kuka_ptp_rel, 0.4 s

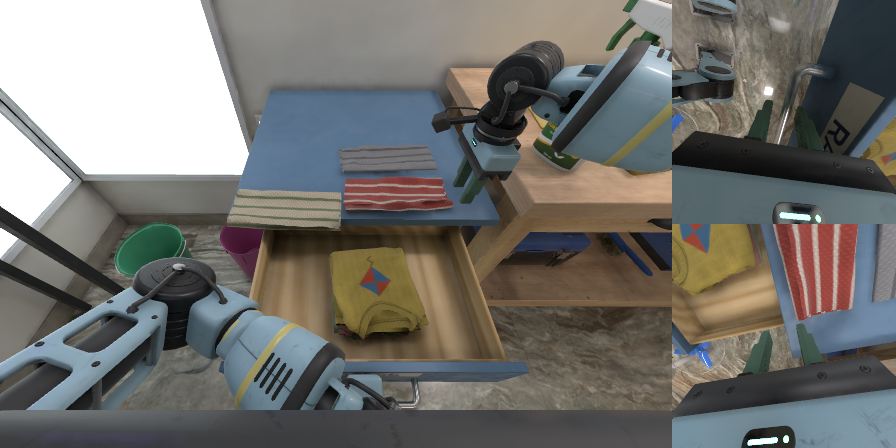R joints 120 42 -88 88 -90 92 -44, 576 -250 210, 0 1 -100, 100 0 0, 35. L joints 87 0 -107 122 42 -103 34, 238 -40 23, 24 0 -97, 97 1 24, 32. Torso joints 356. Base. Head 0 52. Camera 207 0 570, 62 0 -79, 0 -100 0

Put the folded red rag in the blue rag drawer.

L: PTP_REL {A1 0.64, A2 -0.40, A3 0.01, A4 0.39, A5 0.77, A6 -0.19, A7 0.69}
